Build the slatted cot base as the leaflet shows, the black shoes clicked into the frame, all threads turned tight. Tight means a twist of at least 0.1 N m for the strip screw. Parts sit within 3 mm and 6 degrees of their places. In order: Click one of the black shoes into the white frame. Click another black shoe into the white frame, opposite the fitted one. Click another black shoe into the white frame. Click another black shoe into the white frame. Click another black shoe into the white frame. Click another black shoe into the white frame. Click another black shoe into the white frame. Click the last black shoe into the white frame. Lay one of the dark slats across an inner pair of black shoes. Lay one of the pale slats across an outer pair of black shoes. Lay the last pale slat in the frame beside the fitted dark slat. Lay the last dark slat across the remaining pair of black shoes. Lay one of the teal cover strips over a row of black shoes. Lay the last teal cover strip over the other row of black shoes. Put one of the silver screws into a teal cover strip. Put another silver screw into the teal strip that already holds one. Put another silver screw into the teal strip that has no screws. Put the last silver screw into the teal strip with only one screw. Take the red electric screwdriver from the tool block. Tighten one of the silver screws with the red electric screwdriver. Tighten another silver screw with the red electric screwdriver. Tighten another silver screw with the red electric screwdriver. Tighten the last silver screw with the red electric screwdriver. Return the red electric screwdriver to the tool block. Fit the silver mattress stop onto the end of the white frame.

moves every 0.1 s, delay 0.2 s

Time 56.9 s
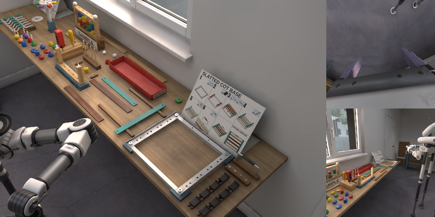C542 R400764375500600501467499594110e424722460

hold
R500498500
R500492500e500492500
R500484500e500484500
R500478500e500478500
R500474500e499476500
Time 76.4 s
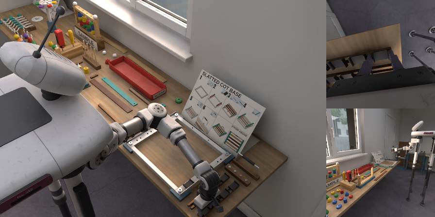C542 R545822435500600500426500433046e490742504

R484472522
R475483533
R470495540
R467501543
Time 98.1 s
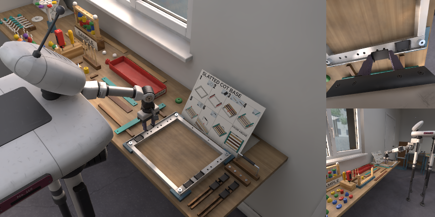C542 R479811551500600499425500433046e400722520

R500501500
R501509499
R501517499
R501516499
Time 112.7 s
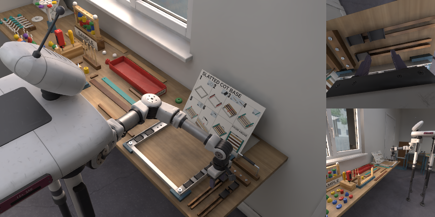C542 R561814466500600500426500433056e485734509

R511514487
R505515494
R502513498
R500508500
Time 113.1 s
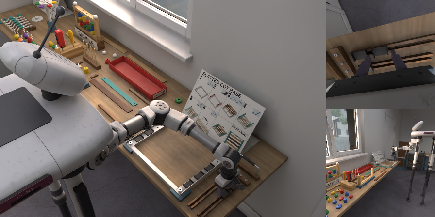C542 R569819457500600500425500433056e494738502

hold
R500500500
R500500500500499500460
R500500500500500500460
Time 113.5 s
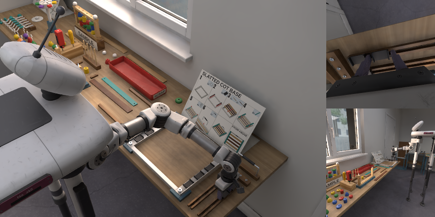C542 R569822457500600500425500433056e494739501

R500500500500500500460
R500500500500500500460
R500500500500500500490
R500500500500500500490
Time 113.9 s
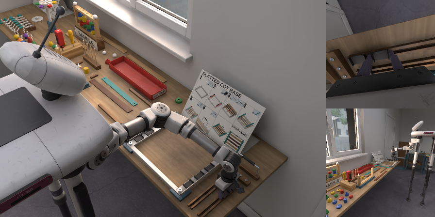C542 R569822457500600500426500433047e494739501

R500500500500500500490
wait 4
R500487500e499497502
R499474502
R492469511
R484471522
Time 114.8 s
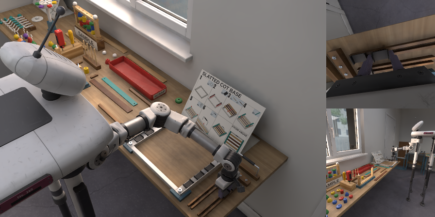C542 R569818457500600500426500433046e494738502

R476483533
R471495541
R468501545
R468502545
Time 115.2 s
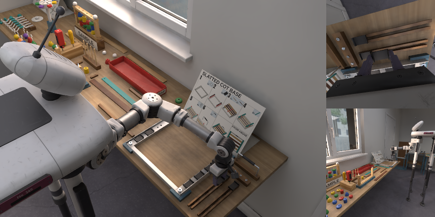C542 R559809471500600500426500433046e481732513

R468502545
R468501545
R468501545e458499514
R468501545
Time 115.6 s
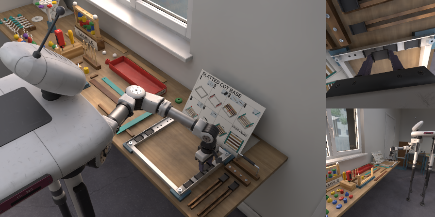C542 R547809488500600500426500433046e467730520

R468501544
R469501545
R469501545
R468501545
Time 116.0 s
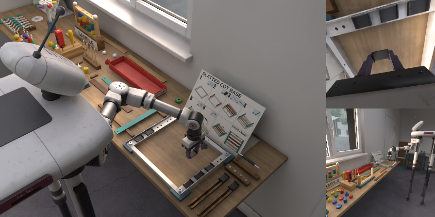C542 R532809507500600499426500433046e449729525

R468501545501500500500
R468501545
R468501545
R469501545e475500498
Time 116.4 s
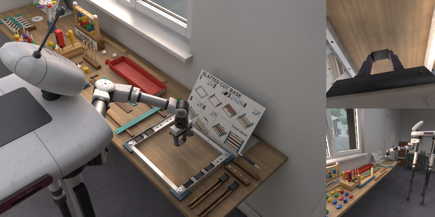C542 R518810527500600500426500433046e433727526

R469501545e476502497
R469501544e479501497
R470500542e482500497
R472500540
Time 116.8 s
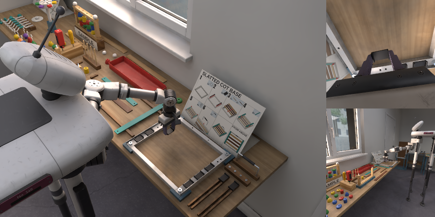C542 R504810546500600500426500433046e421727525

R478500531
R486501520
R493500510
hold
